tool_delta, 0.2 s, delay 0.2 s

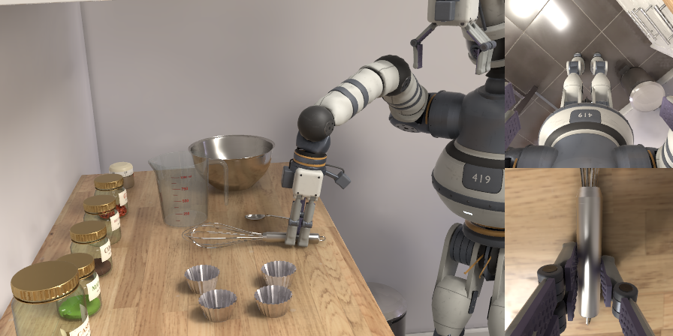R 69 512 1126, -17 98 0, -1 0 100, 19. L 380 208 1208, 0 100 0, -77 0 64, 120. Camera 534, -1 31 95, 100 4 0

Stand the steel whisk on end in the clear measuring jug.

R503496467507497506481 L500500500
